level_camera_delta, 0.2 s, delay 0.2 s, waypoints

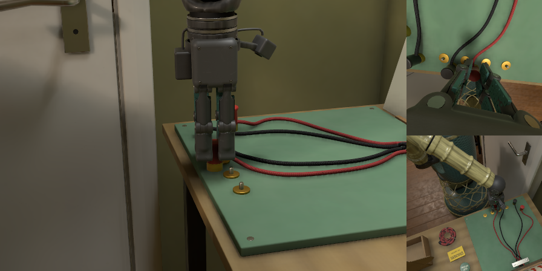R 11 285 719, 1 100 0, 6 0 -100, 19. Camera 323, -1 36 93, 100 2 0

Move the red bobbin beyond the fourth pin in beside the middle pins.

R500502499500500500517
